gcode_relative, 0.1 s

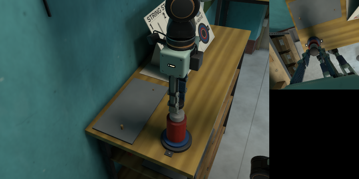R 490 75 174, 1 -1 -100, -20 -98 1, 36. Camera 413 554 643, 29 -70 -66, -95 -31 -9

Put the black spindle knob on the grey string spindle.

G91 G1 X0.0 Y0.0 Z0.0 A0.0 B0.0 C0.0 S28.3
